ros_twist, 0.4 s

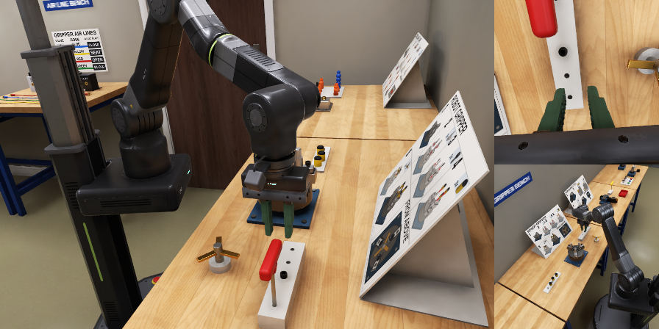R 461 -483 102, 0 1 -100, -96 28 0, 26. Base. Camera 459 -1055 495, -7 91 -41, 100 4 -8

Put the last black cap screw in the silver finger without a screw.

twist: {linear: {x: 0.010, y: -0.099, z: -0.056}, angular: {x: 0.00, y: -0.01, z: 0.27}}
gripper: {position: 0.026}
cmd_vel: {linear: {x: 0.000, y: 0.000}, angular: {z: 0.000}}
